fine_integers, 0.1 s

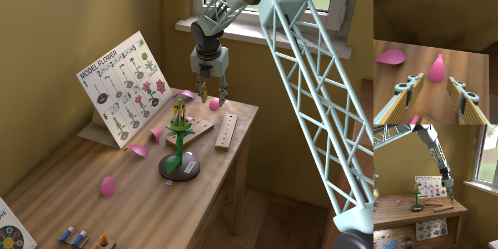R 629 -808 64, 0 -30 -96, -100 1 0, 60. Base. Camera 181 591 943, 31 -77 -57, -93 -38 1
62895,-80844,6360,20470,-20710,3115,5960,0,0,0

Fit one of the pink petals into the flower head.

62895,-80843,5860,19852,-20605,3549,5959,0,-2,0
